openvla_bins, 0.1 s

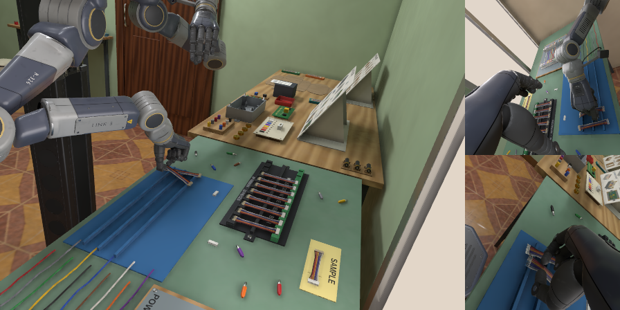R -181 38 911, -11 88 46, 37 -39 84, 3, tips 18 34 106, 18 58 108, 7 45 62, -10 43 56, -22 42 51. L -102 -267 909, -11 98 19, -8 -20 98, 96, tips 15 12 123, 21 -106 124, 4 -106 125, -13 -107 122, -28 -104 102. Base. Camera 490, 12 -89 -44

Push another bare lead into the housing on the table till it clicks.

132 124 118 127 136 132 0 128 128 128 128 128 128 128 128 128 128 128 128 128 128 128 128 128 128 128 128 128 255 128 128 128 128 128 128 128 128 128 128 128 128 128 128 128 128 128 128
